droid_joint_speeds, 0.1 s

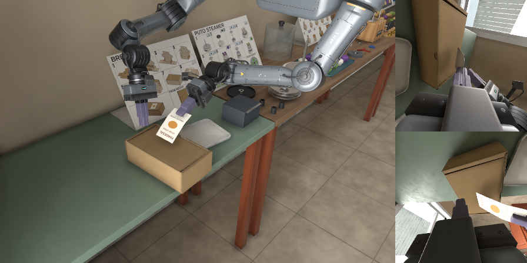R joints 49 23 -41 64 -74 -30 -165, 619 -142 959, 21 35 -91, -98 9 -20, 0. L joints 22 -8 -80 73 78 -44 100, 499 -93 963, 90 7 -43, 43 4 90, 0. Torso joints 544. Camera 1133 603 1520, -59 -58 -56, -70 71 1

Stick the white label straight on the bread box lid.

[0.03, 0.02, 0.00, -0.04, -0.01, 0.01, -0.03, 1.00, 0.02, -0.05, 0.01, -0.08, -0.04, 0.00, 0.05, 1.00, 0.001]
